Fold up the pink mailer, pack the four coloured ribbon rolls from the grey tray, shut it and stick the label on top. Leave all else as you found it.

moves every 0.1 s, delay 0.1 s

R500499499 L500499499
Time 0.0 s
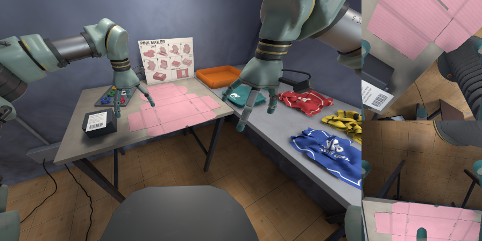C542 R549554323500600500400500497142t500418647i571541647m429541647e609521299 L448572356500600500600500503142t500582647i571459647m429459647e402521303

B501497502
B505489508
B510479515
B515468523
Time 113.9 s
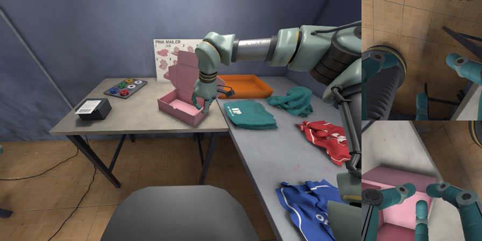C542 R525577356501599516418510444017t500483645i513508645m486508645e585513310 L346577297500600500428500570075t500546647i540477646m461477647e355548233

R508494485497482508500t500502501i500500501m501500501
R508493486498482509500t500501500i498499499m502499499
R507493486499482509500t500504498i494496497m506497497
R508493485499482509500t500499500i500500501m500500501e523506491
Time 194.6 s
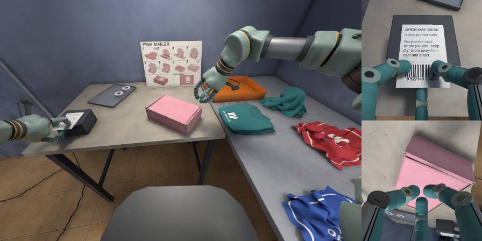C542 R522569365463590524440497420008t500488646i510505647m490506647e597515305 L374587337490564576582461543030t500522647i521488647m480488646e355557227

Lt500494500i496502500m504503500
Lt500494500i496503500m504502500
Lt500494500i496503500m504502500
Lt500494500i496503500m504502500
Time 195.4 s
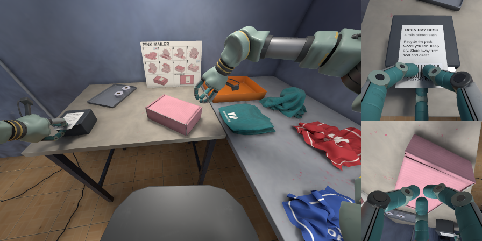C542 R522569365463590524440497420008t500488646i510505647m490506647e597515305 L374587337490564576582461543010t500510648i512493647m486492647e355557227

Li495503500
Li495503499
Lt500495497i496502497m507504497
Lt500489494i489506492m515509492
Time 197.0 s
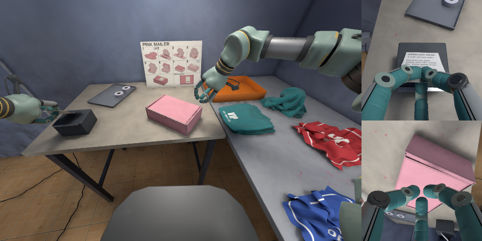C542 R522569365463590524440496420008t500488646i510505647m490506647e597515305 L373568343490564576582461543000t500505647i506497645m493495644e355548235

L517473496499503500500
L529480503499505500500
L539488511498506500500e505475523
L548495518497508500500e508469530
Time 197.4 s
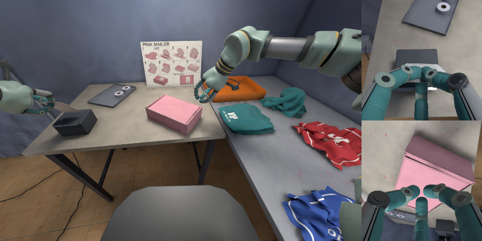C542 R522569365463590524440497420008t500488646i510505647m490506647e597515305 L380559343493565576583462540000t500505647i506497645m493495644e356543240

L552498521497509500500
L555499522498509499500
L556500522498509499500
L555500523498509499500
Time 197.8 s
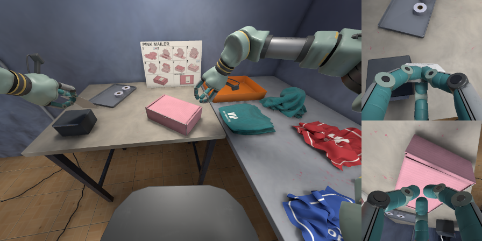C542 R522569365463590524440496420008t500488646i510505647m490506647e597515305 L399559351502568573587463532000t500505647i506497645m493495644e360532253

L555501523498509499500
L555501523499509498500
L555500523499510498500e525483541
L555500523499510498500e527484540
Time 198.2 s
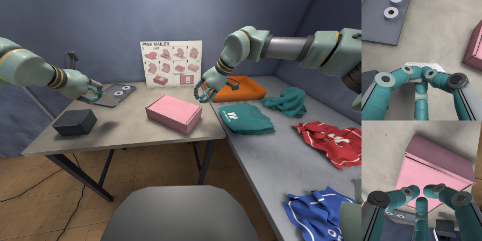C542 R522569365463590524440497420008t500488646i510505647m490506647e597515305 L417559359510570571589463524000t500505647i506497645m493495644e366526264

L555500523499510499500
L555501522500509499500
L555500522500509499500
L555500523501509498500
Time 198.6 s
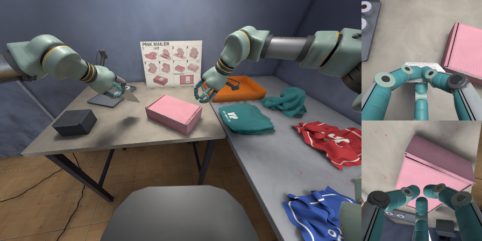C542 R522569365463590524440497420008t500488646i510505647m490506647e597515305 L440560369521570568591461513000t500505647i506497645m493495644e379520282

L555500523501510498500
L554501523501510498500
L554501522501510498500
L553501518501509498500e538502531
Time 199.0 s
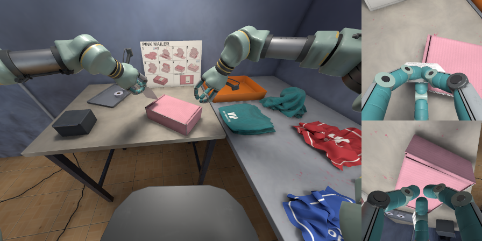C542 R522569365463590524440497420008t500488646i510505647m490506647e597515304 L461561378530570565591459501000t500505647i506497645m493495644e391521295

L552502512501508499500
L549504500501506499500
L547506486501504499500
L544508472
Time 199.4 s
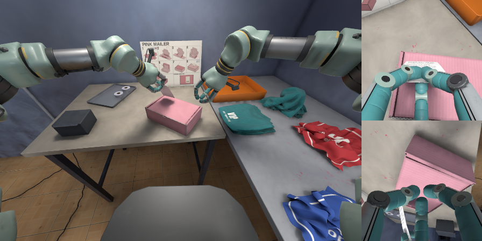C542 R522569365463590524440496420008t500488646i510505647m490506647e597515304 L480563382537569562590458492000t500505647i506497645m493495644e402520303

L540509465
L526506473
L512502487
hold
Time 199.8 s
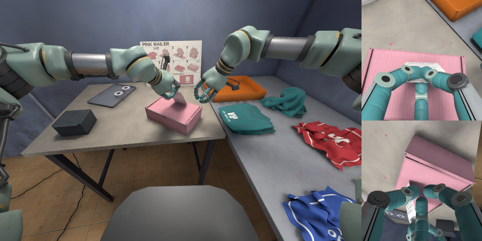C542 R522569365463590524440496420008t500488646i510505647m490506647e597515304 L492566373538568562590458491000t500505647i506497645m493495644e407519305

L499499499
hold
L499499498501500499500
L499500499506500496500
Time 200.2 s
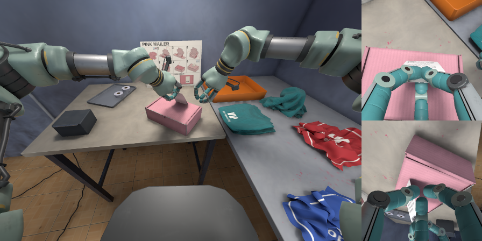C542 R522569365463590524440496420008t500488646i510505647m490506647e597515304 L493566372538568562590458491000t500505647i506497645m493495644e407519305

L499500499510500494500
L499500499509500494500
hold
hold
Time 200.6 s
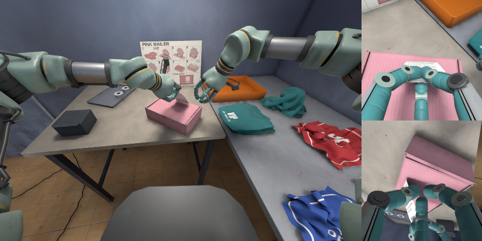C542 R522569365463590524440496420008t500488646i510505647m490506647e597515304 L493566372542560568588453487000t500505647i506497645m493495644e404523305

hold
hold
L499501499502502503500
L499503499503503504500
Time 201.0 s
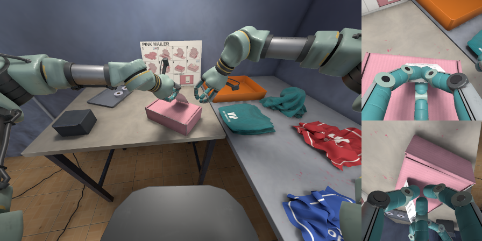C542 R522569365463590524440496420008t500488646i510505647m490506647e597515304 L493566372543559569587453486000t500505647i506497645m493495644e403524305

L499505498503503504500
L498506496501502502500
L496508492499501502500
L493510488497500502500e496500498
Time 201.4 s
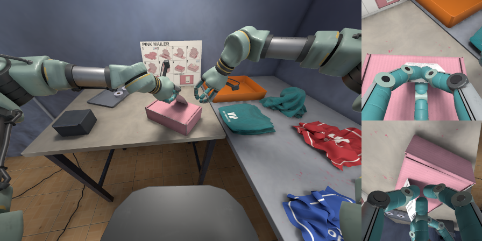C542 R522569365463590524440496420008t500488646i510505647m490506647e597515304 L492568372542559569589457482000t500505647i506497645m493495644e402524305

L492512486496500502500e496499497
R497500500499500500500 L491514486496500502500
R482507509492499501500 L493516488496500502500
R463514518485498503500 L494518490496500503500
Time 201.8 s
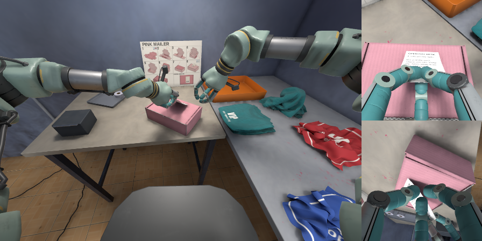C542 R521569365463590523440496420008t500488646i510505647m490506647e594516306 L490573367541563566590459484000t500505647i506497645m493495644e400524304

R450521524481498504500 L495519493496500503500
R448524524481498504500 L495517495496500502500
R454526517487499503500 L498510495497500501500
R464526510
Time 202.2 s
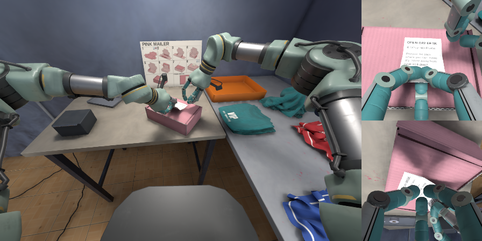C542 R504577373459591500443474422008t500488646i510505647m490506647e570525318 L488580365539568563591461486000t500505647i506497645m493495644e401526304

R480521503499500501500 L501499497
R492514500500500500500 Lt500491495i490506494m507505495
R499507499 Lt500497498i497502498m503502498
Lt500501500i501500500m499500500
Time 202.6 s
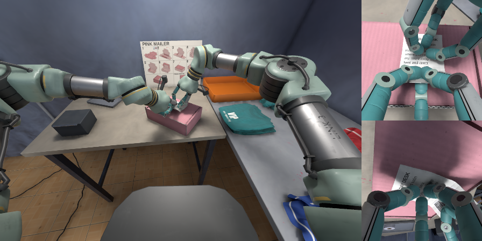C542 R496584375458591497443471423007t500489646i510505646m490506647e564529320 L488581364539568562591461486000t500505647i506496646m493495644e401526304

Rt500498501 Lt500502500i502499500m498500500
L500499499t500503500i502499500m497499500
Rt500497502i501501501 Lt500504500i503498500m496499500
Ri502501501 Lt500510500i506496500m490496501
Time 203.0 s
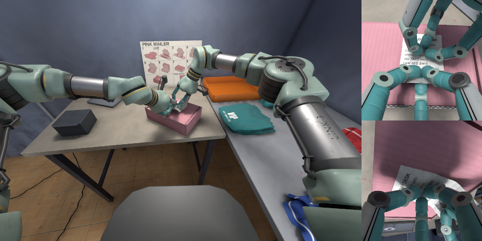C542 R496585375458591497443472423006t500490645i510506646m490506647e564529320 L488581365539568562591461486004t500509647i509495646m491493645e400526304

Li506496500m489495501
Rt500496503 Li505497501m489496502
Rt500495503 Lm492498501
L500499498m494499501
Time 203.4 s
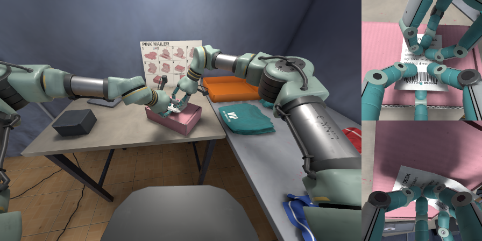C542 R496585375458591497443472423006t500490646i510506647m490506647e564529320 L488581365539568562591461486023t500518647i515491646m480487646e400526304

Rt500494502 L497498494m496501500
L494497488m497502500
Rt500493503 L491495484m498502500
L490495483m500501500
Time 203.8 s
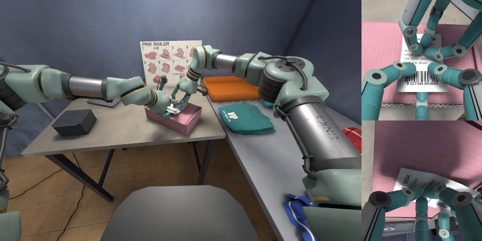C542 R496585375458591497443471423006t500491645i510507647m490506647e564529320 L487581362539568562591461486025t500518647i515491647m476488647e398526302

Rt500492504i501500500 L490494484m504501500
Rt500492503 L492495486m507502500
Rt500492503i499500500 L495497491m507502500
L498498495
